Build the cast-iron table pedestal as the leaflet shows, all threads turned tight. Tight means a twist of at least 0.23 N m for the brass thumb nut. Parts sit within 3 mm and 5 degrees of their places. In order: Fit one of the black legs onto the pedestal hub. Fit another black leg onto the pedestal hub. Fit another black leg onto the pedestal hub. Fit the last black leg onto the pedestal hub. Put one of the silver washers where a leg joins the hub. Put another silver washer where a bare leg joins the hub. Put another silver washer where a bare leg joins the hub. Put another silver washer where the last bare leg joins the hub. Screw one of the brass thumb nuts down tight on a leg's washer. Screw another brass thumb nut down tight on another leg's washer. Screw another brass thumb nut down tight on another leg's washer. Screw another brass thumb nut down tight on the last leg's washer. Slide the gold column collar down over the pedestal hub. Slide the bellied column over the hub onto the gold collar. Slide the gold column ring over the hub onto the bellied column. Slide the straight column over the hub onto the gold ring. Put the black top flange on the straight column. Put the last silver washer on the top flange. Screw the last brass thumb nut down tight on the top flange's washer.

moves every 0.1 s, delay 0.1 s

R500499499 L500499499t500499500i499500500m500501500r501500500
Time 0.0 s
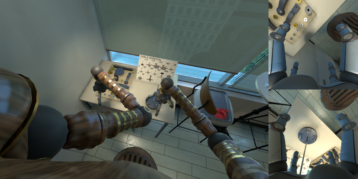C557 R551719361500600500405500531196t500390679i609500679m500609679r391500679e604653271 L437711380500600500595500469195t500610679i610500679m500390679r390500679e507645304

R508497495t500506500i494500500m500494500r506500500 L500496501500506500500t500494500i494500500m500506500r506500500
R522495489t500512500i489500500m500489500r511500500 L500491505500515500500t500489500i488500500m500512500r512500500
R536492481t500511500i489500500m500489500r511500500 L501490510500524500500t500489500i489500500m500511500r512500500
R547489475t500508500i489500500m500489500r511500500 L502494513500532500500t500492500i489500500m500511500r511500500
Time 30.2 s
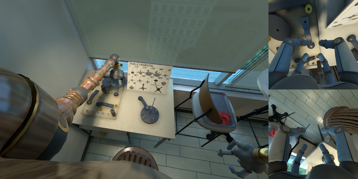C557 R637690259500600500405500531080t500450679i550500679m500550679r450500679e654571168 L457728419499599485587509548060t500540679i540500679m500460679r461501678e415643335

L495516502
hold
L499499499501500500500
hold
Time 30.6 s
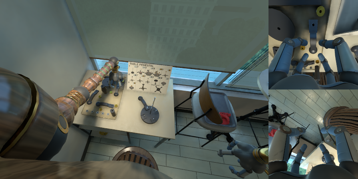C557 R637690259500600500405500531080t500450679i550500679m500550679r450500679e654571168 L454735421498599486582510557060t500540679i540500679m500460679r461501678e417644336

L499502499
L499511499
L499521499
L500525499
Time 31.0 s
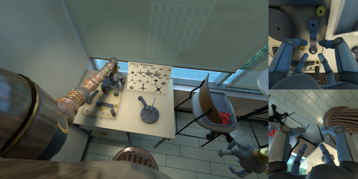C557 R637690259500600500405500531080t500450679i550500679m500550679r450500679e654571168 L454737421498599486581510557060t500540679i540500679m500460679r461501678e418644336

L499523499501500500500
L499517499
L499512499
L499506499
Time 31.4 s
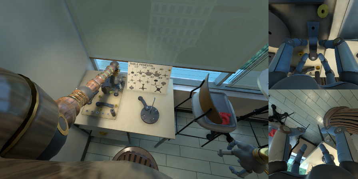C557 R637690259500600500405500531080t500450679i550500679m500550679r450500679e654571168 L454747420497599486581510557060t500540679i540500679m500460679r461501678e422644337

hold
hold
hold
Lt500494500i494500500m500505500r505499500
Lt500489500i489500500m500511500r510499500
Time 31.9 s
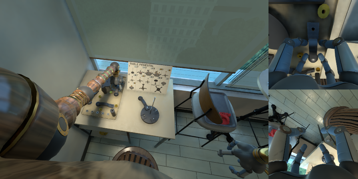C557 R637690259500600500405500531080t500450679i550500679m500550679r450500679e654571168 L454749421497599487581510557060t500540679i540500679m500460679r461501678e423644337

Lt500488500i488500500m500512500r511500500
Lt500488500i487500500m500512500r512500500
Lt500498499i498501499m499502499r502500500
Lt500492495i487502493m498513493r510499494
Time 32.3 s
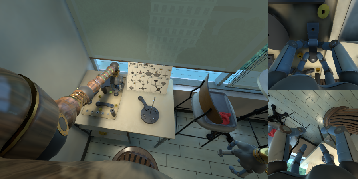C557 R637690259500600500405500531080t500450679i550500679m500550679r450500679e654571168 L454749421497599487581510557041t500529680i531499681m501469680r470500680e423644337

Lt500483490i475502485m498525486r521499487
Lt500477487i468502481m498531482r529498483
Li471504483r526496485
Li473508484m494525485r523493486
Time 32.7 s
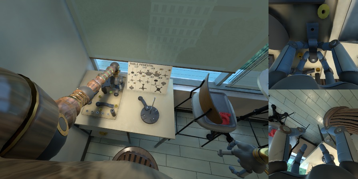C557 R637690259500600500405500531080t500450679i550500679m500550679r450500679e654571168 L454750420497599487582510557034t500527678i527495677m504474677r475504676e423644337

L499493499i474510485m493525486r522492488
L499486499i474511485m492525486
L500474497500501500500i474512485r522491488e488499497
L502460492500503499500i474513485r522490487e482501492
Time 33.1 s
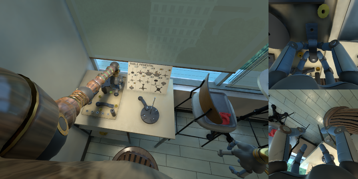C557 R637690259500600500405500531080t500450679i550500679m500550679r450500679e654571168 L454747420498599487581510557033t500527678i526494677m504474677r475504676e422645336

L505454482501505499500e480507483
L509457470501508498500i474515484m491525485r522489486e482513474
L512462461501511497500e485517470
L515463453501514497500i474517484m490525485r522488486e489518466
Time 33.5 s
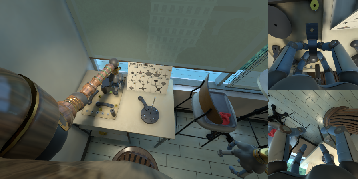C557 R637690259500600500405500531080t500450679i550500679m500550679r450500679e654571168 L457730413498599490586507551033t500527678i526495677m504474677r475504676e413649326

L517466447501515497500e492519463
L519472443501516497500i474518484m489525485r522486487e496519460
L519479441501517498500e500518459
L518488445501516498500t501480489i474520484m488525485r522485487e502515462
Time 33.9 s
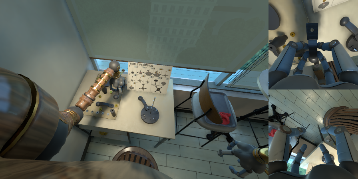C557 R637690259500600500405500531080t500450679i550500679m500550679r450500679e654571168 L464716391501600494595501530033t500527678i526495677m504474677r475504676e409659307

L516494451500515498500e501512466
L515498453500514498500t501480489i474521484r523484486e497508470
L514501454501513498500e490503473
L514503455501513499500t501480489m487525485r523483486e483499479
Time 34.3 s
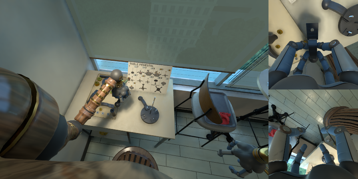C557 R637690259500600500405500531080t500450679i550500679m500550679r450500679e654571169 L472713370504600498600497508033t500527678i526495677m504474677r475503676e408665290

L515506452502515499500e476494485
L517510445502517498500t501480489m486525485e470490487
L519516444502516498500e465483500
L521523449502515499500t501480489m485525485r523482486e463475525
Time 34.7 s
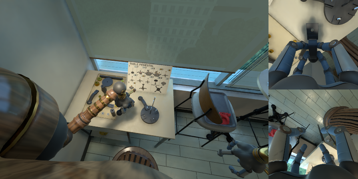C557 R637690259500600500405500531080t500450679i550500679m500550679r450500679e654571169 L480716349506600502599495485033t500527678i526495677m504474677r475503676e397662281

L523528461501513499500t501480488r523481485e475476542
L527531478500509499500e500491534
L528529492500506499500t501480488m484525484
L524522500t501480488
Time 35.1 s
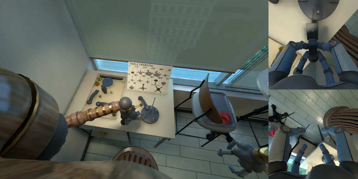C557 R638690260500600500405500531080t500450679i550500679m500550679r450500679e655571170 L491729333507600504594495467033t500527678i526495677m504474677r475503676e389654294

L515512503t501480489m483525484
L506504502t501480489
Lt501480489i475521484m482526484
Lt502480489
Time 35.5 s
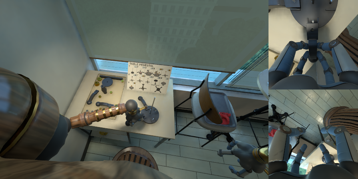C557 R637691259500600500405500531080t500450679i550500679m500550679r450500679e654571169 L498736333507600504593494465033t500527678i526495677m504474677r475503676e395658295

Lt502480488
L502498501t502480488
L508499504499502501500t502480488m481526483
L512501505499503502500t502480488
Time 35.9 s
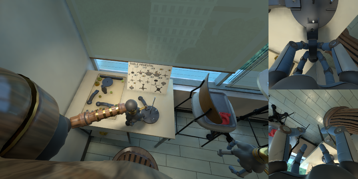C557 R637690260500600500405500531080t500450679i550500679m500550679r450500679e654571169 L499736333508600504593494465033t500527677i526495677m504474677r475503676e396658295

L511503504t502480488
L507502502500501501500t502480488
L501501501t502480488
Lt502480488m481526483
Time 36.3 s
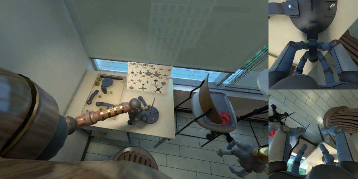C557 R637691259500600500405500531080t500450679i550500679m500550679r450500679e654571169 L503738335506600502592496462033t500527677i526495677m504474677r475503676e402661297

L498499500t502480488
L498499500t502480488
L498499500t502480488
L498499499t502480488
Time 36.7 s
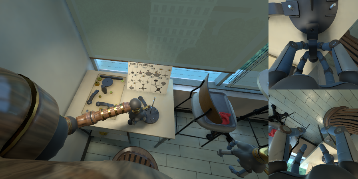C557 R637690259500600500405500531080t500450679i550500679m500550679r450500679e654571169 L504739336506600502592496462033t500527677i526495677m504474677r475503676e402661297

L499499498t502480488
L499499498t502480488
L500499498t502480488
Lt502480488
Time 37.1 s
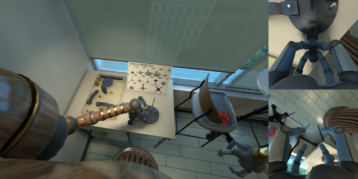C557 R637690259500600500405500531080t500450679i550500679m500550679r450500679e654571169 L503739335506600502592496462033t500527677i526495677m504474677r475503676e402661297

L500498500t502480488
L499498501t502480488
L498499501t502480488
L497499500t502480488
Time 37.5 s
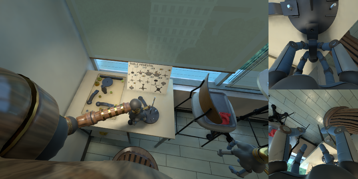C557 R637690259500600500405500531080t500450679i550500679m500550679r450500679e654571169 L504740336506600502592496462033t500527677i526495677m504474677r475503676e403661297

L498500499t502480488
L499500499t502480488
L499499499t502480488
Lt502480488
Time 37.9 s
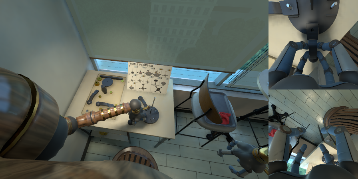C557 R637690259500600500405500531080t500450679i550500679m500550679r450500679e654571169 L504741336506600502592496462033t500527677i526495677m504474677r475503676e402661297

L499498499t502480488i474521484
Lt502480488
Lt502480488
L499497499499500502500t502480488
L500499499498500503500t502480488
L500504499t502480488
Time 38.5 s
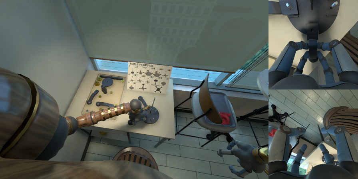C557 R637690259500600500405500531080t500450679i550500679m500550679r450500679e654571169 L504741336505600502592496462033t500527677i526495677m504474677r475503676e403661297

L499508499500500501500t502480488
L498510499t503480488
L498509499t503480488
L498506499501500498500t503480488
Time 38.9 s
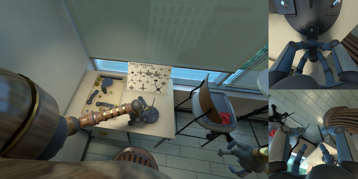C557 R637690259500600500405500531080t500450679i550500679m500550679r450500679e654571169 L504745335503600501592498462033t500527677i526495677m504474677r475503676e405662297

L498503499502500497500t503480488
Lt503480488
Lt503480488
Lt503479488
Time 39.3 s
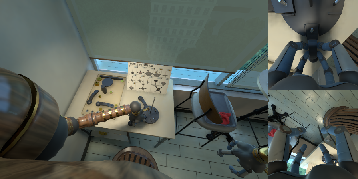C557 R637690259500600500405500531080t500450679i550500679m500550679r450500679e654571169 L504748335506600502592496462033t500527677i526495677m503474677r475503676e404662296

Lt503479488
L499499499t502487494i482510491m492518491r516492492
Lt500498499i497502499m498503499r503498499
Lt500501500i501500500m500499500r499500500
Lt500501500i501501500m499499500r498499500
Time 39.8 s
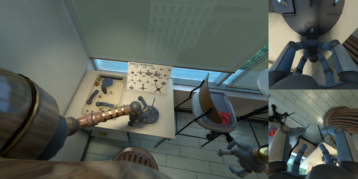C557 R637690259500600500405500531080t500450679i550500679m500550679r450500679e654571169 L504748335505600502592496462034t500527678i526494677m504474678r475504677e404662296

Lt500502499i501501499m499498499r498499499
Lt500502499i502501499m498498499r497498499
Lt500508500i509503500m497491500r491497501
Lt500510501i512505501m496488501r487496502
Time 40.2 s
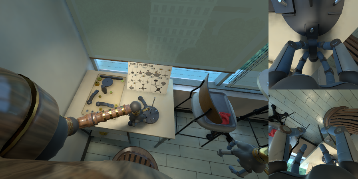C557 R637690260500600500405500531080t500450679i550500679m500550679r450500679e654571169 L504748335505600502592496462041t500531677i530494677m504470677r471504676e404662296

Lt500507501i509505501r490497502
Li504503501m498496501r495499501
L498494500
L498481501
